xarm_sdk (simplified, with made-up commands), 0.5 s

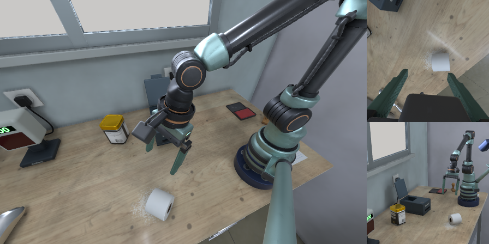R 205 301 206, 16 23 -96, -98 -6 -18, 80. Camera 36 399 511, 49 -53 -69, -73 -68 0
arm.set_servo_cartesian([205.2, 301.5, 206.1, -169.5, 12.7, -84.1])
arm.set_gripper_position(850)

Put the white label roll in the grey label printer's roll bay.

arm.set_servo_cartesian([181.9, 351.1, 137.9, -178.6, 1.3, -72.9])
